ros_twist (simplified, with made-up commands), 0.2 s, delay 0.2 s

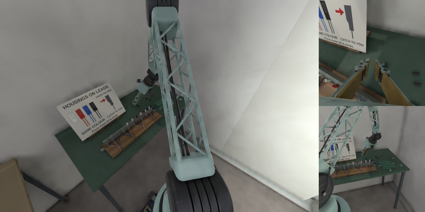R 781 -404 109, 44 30 -85, 29 -94 -19, 19. Camera 35 145 820, 49 -58 -65, -76 -64 0

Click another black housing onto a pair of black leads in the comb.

twist: {linear: {x: 0.042, y: -0.077, z: -0.092}, angular: {x: -0.16, y: -0.43, z: 0.06}}
gripper: {position: 0.019}
